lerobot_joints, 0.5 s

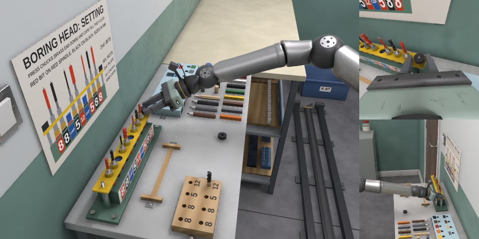R joints 50 74 64 70 -16 12 -53, 837 -143 930, 84 34 -43, 38 -93 0, 35. Torso joints 482. Base. Camera 526 683 1515, 19 -79 -59, -97 -22 -2
{"j1.pos": 50.0, "j2.pos": 73.9, "j3.pos": 63.6, "j4.pos": 70.4, "j5.pos": -15.9, "j6.pos": 11.6, "j7.pos": -52.5, "grip.pos": 32, "t1.pos": 481.8, "forward.pos": 0.0, "left.pos": 0.0, "turn_left.pos": 0.0}

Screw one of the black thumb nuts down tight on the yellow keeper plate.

{"j1.pos": 50.7, "j2.pos": 80.2, "j3.pos": 71.4, "j4.pos": 64.2, "j5.pos": -18.4, "j6.pos": 22.1, "j7.pos": -60.8, "grip.pos": 32, "t1.pos": 481.8, "forward.pos": -0.1, "left.pos": -0.1, "turn_left.pos": 0.0}
